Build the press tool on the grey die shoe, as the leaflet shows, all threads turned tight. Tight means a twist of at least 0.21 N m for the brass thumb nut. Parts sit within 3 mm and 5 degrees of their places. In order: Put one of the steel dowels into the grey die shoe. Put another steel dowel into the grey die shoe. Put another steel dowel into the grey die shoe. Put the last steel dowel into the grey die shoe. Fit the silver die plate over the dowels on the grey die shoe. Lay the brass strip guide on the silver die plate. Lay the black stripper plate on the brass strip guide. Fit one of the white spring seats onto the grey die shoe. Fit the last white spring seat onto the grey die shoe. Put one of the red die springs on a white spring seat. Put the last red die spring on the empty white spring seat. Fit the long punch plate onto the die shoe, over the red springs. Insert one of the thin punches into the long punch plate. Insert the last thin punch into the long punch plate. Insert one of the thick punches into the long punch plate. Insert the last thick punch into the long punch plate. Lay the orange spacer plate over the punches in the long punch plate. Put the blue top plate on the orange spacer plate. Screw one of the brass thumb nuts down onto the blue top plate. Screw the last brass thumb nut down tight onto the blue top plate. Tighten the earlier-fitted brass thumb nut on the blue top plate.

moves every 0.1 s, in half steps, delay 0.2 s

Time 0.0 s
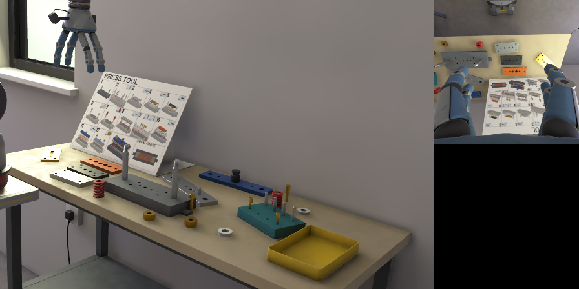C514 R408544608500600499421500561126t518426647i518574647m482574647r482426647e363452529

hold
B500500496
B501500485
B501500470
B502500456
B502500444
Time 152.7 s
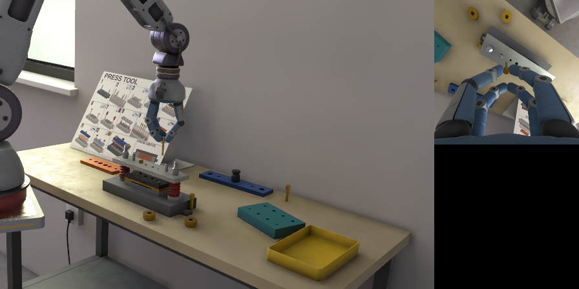C514 R471585578500600499400500501006t519489647i518511647m482507646r482495646e415459535

R500514500502494500500
hold
hold
R500500500
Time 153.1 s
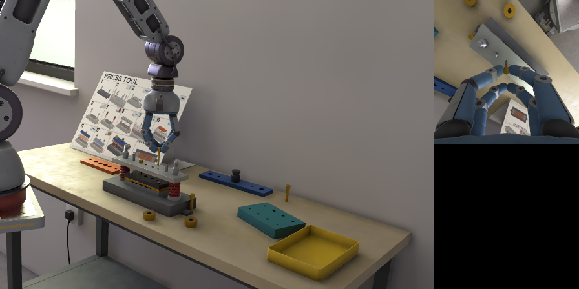C514 R470590579499600500400499492006t519489647i518511647m482507646r482495646e417460537

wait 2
R502504500
R502510500
R502510500
R500508498
R500506500
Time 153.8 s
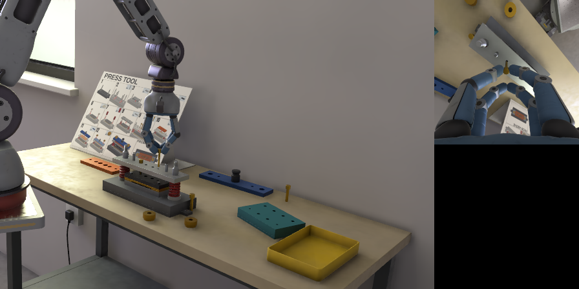C514 R470592579499600500400499493006t519489647i518511647m482507646r482495646e418460538

R500506500
R500504500
hold
hold
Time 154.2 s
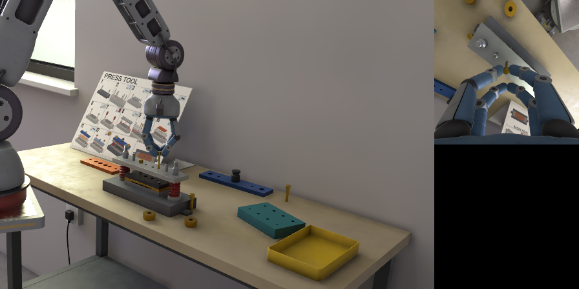C514 R470593579499600500400499493006t519489647i518511647m482507646r482495646e419461538

R498520500
R498540500
R500544500
R500530498
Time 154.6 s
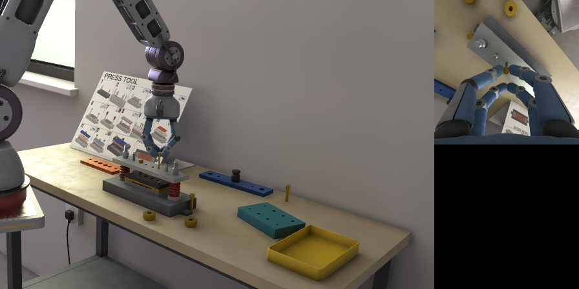C514 R470596579499600500400499493006t519489647i518511647m482507646r482495646e421462540

R500516500
hold
hold
hold
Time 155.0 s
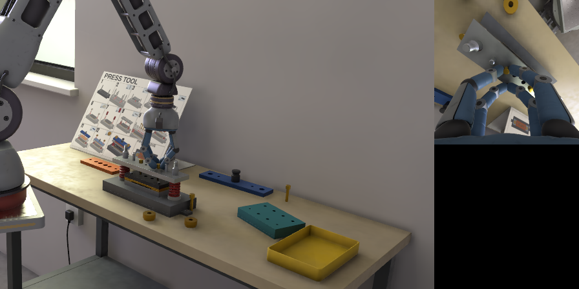C514 R470601579499600500400499493006t519489647i518511647m482507646r482495646e423464542

Rt500503499i500496499m500497499r500503499
R500500500t500501500i500499500m500499500r500501500
Rt500499500i500501500m500501500r500499500
R500500500
Rt500499500i500501500m500501500r500499500
R502496500500502500500t500499500i500502500m500501500r500499500
R502476498500508500500t500495500i500505500m500505500r500495500
R507454495500520500500t500491500i500508500m500510500r500488500
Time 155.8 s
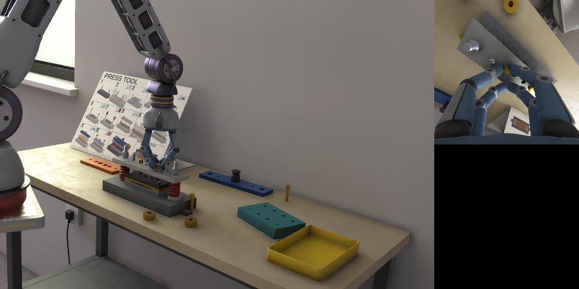C514 R470600579499600500400499494011t519487647i518513647m482509647r482493647e423463542

R526440485500544500500t500490500i500510500m500513500r500486500
R546438475500566500500t500494500i500506500
R562444466500578500500t500498500
R571458459500580500500r500497500
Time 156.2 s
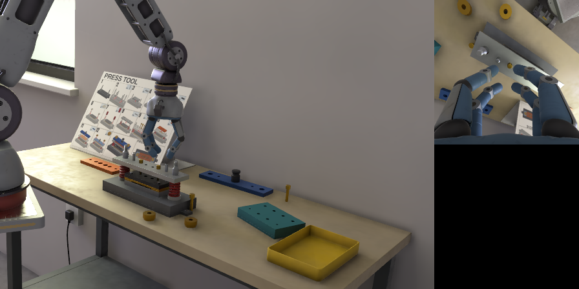C514 R475589576500600500403500523029t519477647i518522647m482520647r482481647e419460536

R576486456500580500500
R576512456498580500500
R564544464498582500500
R548568473500582500500
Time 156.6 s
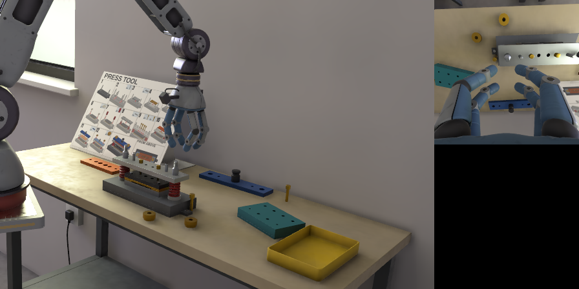C514 R491585567500600500432500573029t519477647i518522647m482522647r482478647e425462533

R532584484500580500500
R520588490500576500500
R509576496498562498500
R503558496500544498500
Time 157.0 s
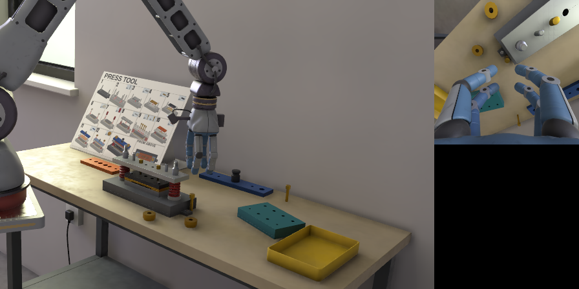C514 R498602563499600500483500599029t519477647i518522647m482522647r482478647e439470536

R500532500500522498500
hold
R500500502500500500500
R500500500
